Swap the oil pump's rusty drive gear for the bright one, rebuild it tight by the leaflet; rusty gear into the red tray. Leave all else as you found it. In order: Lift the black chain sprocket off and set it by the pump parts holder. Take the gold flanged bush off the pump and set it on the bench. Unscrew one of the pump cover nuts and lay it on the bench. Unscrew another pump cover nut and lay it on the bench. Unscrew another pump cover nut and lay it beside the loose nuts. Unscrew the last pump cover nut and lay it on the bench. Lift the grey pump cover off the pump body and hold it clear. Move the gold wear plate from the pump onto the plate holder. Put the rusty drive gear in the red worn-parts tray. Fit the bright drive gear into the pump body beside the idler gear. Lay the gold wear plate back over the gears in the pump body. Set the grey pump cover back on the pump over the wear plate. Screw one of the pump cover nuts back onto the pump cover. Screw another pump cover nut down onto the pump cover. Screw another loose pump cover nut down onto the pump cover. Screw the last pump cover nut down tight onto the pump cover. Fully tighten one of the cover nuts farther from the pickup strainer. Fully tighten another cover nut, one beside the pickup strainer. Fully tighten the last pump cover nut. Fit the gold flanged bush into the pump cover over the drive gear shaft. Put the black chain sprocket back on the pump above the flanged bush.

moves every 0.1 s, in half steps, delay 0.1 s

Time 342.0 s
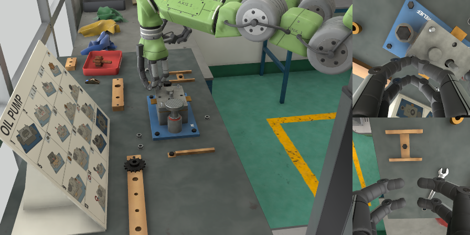C532 R497623569500600500401500487018t518483631i518517630m482517630r482483630e564584537 L483628497500600501553501415000t518506647i518493647m482495646r482504646e550565457

L499504516499622502500
L504504515500622500500
L507504514500622500500
L510504514500622500500
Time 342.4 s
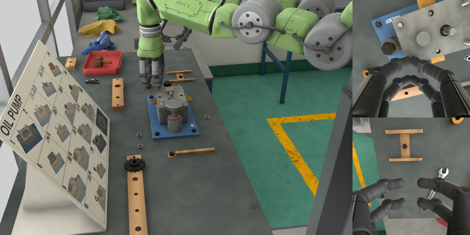C532 R497623569500600500401500487018t518483631i518517630m482517630r482483630e564584537 L483628501500600500459500409000t518506647i518493647m482495646r482504646e548568460

L512502511499612502500t500477487i500533479r500469480
L508502506501570503500t500484490i500525485m500523486r500477486
L503502499502518501500t500496497i500509495m500507496r500494496
L496502492502456501500t500505499i500496499m500495500r500506500
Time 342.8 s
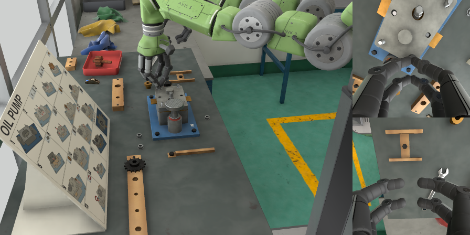C532 R497623569500600500401500487018t518483631i518517630m482517630r482483630e564584537 L484628503500600500419500441000t518506647i518493647m482494646r482504646e549571461

L492500487500408500500t500506500i500494500m500494500r500507500
L492500483500386500500i500493500
L495498482500382500500
L501498481500382500500i500498500
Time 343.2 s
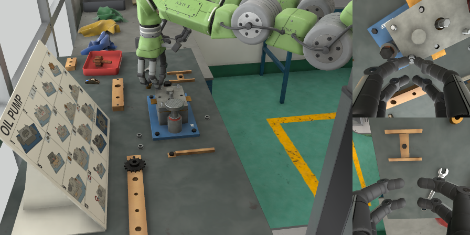C532 R497623569500600500401500487018t518483631i518517630m482517630r482483630e564584537 L482628501500600500472500404008t518512646i518488646m482489646r482511646e548568460

L506496480502382501500i500501500r500501500
L511498481499382502500
L512498482500382500500t500497500i500502500m500502500r500497500
L515498486500382500500t500495500i500505500m500504500r500495500
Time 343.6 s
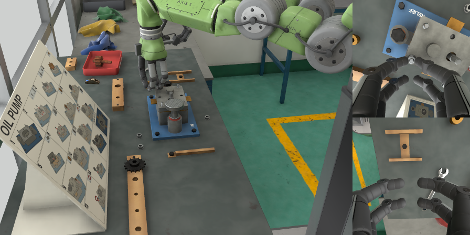C532 R497623569500600500401500487018t518483631i518517630m482517630r482483630e564584537 L483628497500600500564500423008t518512647i518488646m482488646r482512646e550563457

L516502487500388500500t500495500
L513502492500428500500t500495500i500505500m500504500r500495500
L506500494500470500500t500495500i500505500m500504500r500496500
L504502498500498500500t500496498i500505498m500505498r500495498
